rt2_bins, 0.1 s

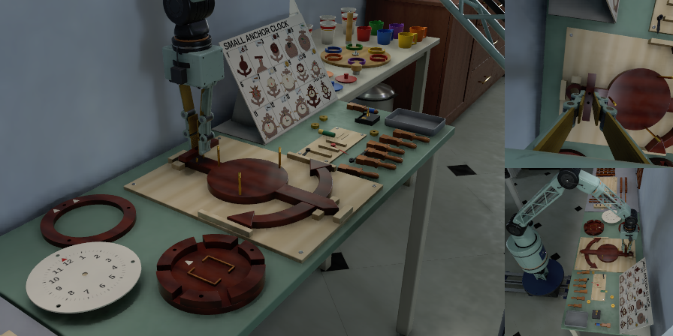R 901 -35 68, -1 0 -100, -100 0 1, 19. Base. Camera 34 898 657, 53 -71 -46, -80 -60 -1

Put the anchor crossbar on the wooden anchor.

0 128 128 127 128 128 128 254 128 128 128
